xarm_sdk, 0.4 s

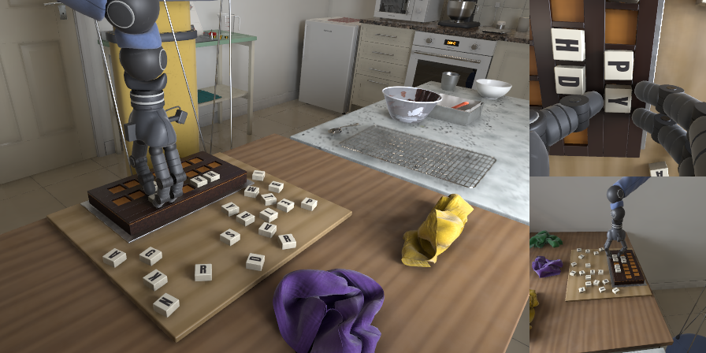R 653 -360 69, 1 0 -100, 99 16 1, 31, tips 0 -27 177, 15 26 179, -15 27 178. Base. Camera 1334 -627 475, -69 56 -46, 61 79 4
arm.set_servo_cartesian([653.4, -359.5, 69.5, 179.4, 0.2, 99.1])
arm.set_gripper_position(171)
arm.move_thumb(0.0, -26.5, 176.7)
arm.move_index(15.2, 26.4, 178.6)
arm.move_middle(-15.2, 26.6, 178.5)
base.move(0.0, 0.0, 0.0)

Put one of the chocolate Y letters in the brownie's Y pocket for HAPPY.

arm.set_servo_cartesian([659.2, -324.6, 91.2, 179.4, 0.1, 101.5])
arm.set_gripper_position(202)
arm.move_thumb(0.0, -30.2, 176.7)
arm.move_index(15.2, 29.0, 178.6)
arm.move_middle(-15.2, 28.6, 178.5)
